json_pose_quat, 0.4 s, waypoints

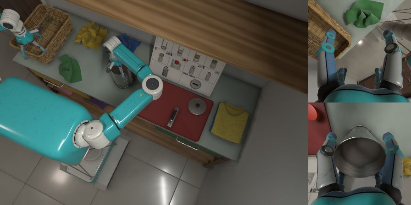R 459 -142 175, 1 -1 -100, 71 70 0, 126, tips 0 -72 123, 72 0 123, 0 72 123, -71 0 123. L 339 298 275, -1 0 -100, 0 -100 0, 126, tips 0 73 123, 73 0 123, 0 -73 123, -73 0 123. Base. Camera -44 -583 1330, 31 14 -94, 40 -92 0
{"right": {"position": [0.459, -0.142, 0.175], "rotation": [0.005, 0.387, 0.922, -0.001], "gripper": 0.126, "thumb": [0.000, -0.072, 0.123], "index": [0.072, 0.000, 0.123], "middle": [0.000, 0.072, 0.123], "ring": [-0.071, 0.000, 0.123]}, "left": {"position": [0.339, 0.298, 0.275], "rotation": [0.002, 1.000, 0.002, -0.003], "gripper": 0.126, "thumb": [0.000, 0.073, 0.123], "index": [0.073, 0.000, 0.123], "middle": [0.000, -0.073, 0.123], "ring": [-0.073, 0.000, 0.123]}, "base": [0.000, 0.000, 0.000]}

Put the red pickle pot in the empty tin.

{"right": {"position": [0.459, -0.141, 0.182], "thumb": [0.000, -0.073, 0.123], "middle": [0.000, 0.073, 0.123], "ring": [-0.072, 0.000, 0.123]}, "left": {"position": [0.338, 0.298, 0.275]}}
